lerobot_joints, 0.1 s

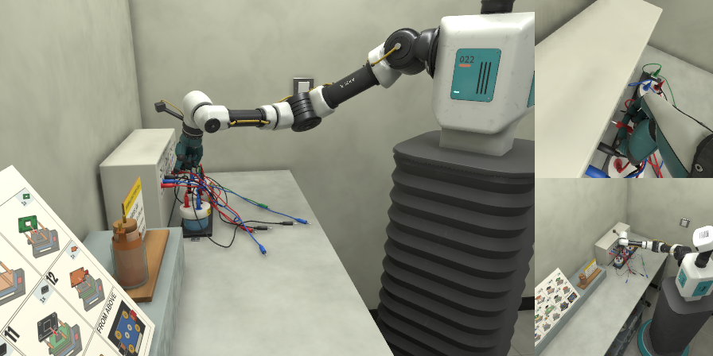R joints 14 56 75 31 -89 125, 398 -680 146, 46 6 -89, -58 -73 -35, 0, tips 19 35 106, 19 55 109, 6 45 61, -10 44 55, -22 43 50. Torso joints 452. Base. Camera 1002 259 512, -69 -65 -33, -69 73 0
{"j1.pos": 13.6, "j2.pos": 56.0, "j3.pos": 75.0, "j4.pos": 31.4, "j5.pos": -88.7, "j6.pos": 124.5, "grip.pos": 0, "thumb_x.pos": 18.6, "thumb_y.pos": 35.3, "thumb_z.pos": 106.4, "index_x.pos": 18.5, "index_y.pos": 55.1, "index_z.pos": 108.6, "middle_x.pos": 6.5, "middle_y.pos": 45.3, "middle_z.pos": 61.5, "ring_x.pos": -9.9, "ring_y.pos": 43.6, "ring_z.pos": 54.7, "little_x.pos": -22.1, "little_y.pos": 42.6, "little_z.pos": 49.7, "t1.pos": 452.1, "forward.pos": 0.0, "left.pos": 0.0, "turn_left.pos": 0.0}

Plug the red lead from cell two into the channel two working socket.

{"j1.pos": 15.2, "j2.pos": 55.2, "j3.pos": 73.5, "j4.pos": 30.2, "j5.pos": -88.7, "j6.pos": 123.3, "grip.pos": 0, "thumb_x.pos": 19.5, "thumb_y.pos": 48.5, "thumb_z.pos": 99.3, "index_x.pos": 21.6, "index_y.pos": 42.1, "index_z.pos": 100.4, "middle_x.pos": 6.5, "middle_y.pos": 45.3, "middle_z.pos": 61.8, "ring_x.pos": -10.1, "ring_y.pos": 44.4, "ring_z.pos": 53.9, "little_x.pos": -21.7, "little_y.pos": 42.6, "little_z.pos": 49.8, "t1.pos": 452.1, "forward.pos": 0.0, "left.pos": -0.1, "turn_left.pos": 0.0}
